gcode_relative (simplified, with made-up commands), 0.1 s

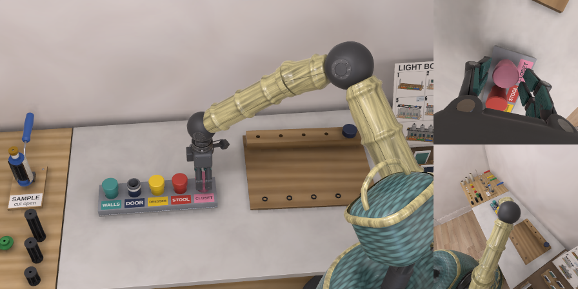R 759 -10 88, 0 1 -100, -85 52 0, 66. Base. Camera -207 633 1551, 54 -39 -75, -59 -81 0

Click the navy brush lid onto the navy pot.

G91 G1 X-0.2 Y-1.6 Z6.3
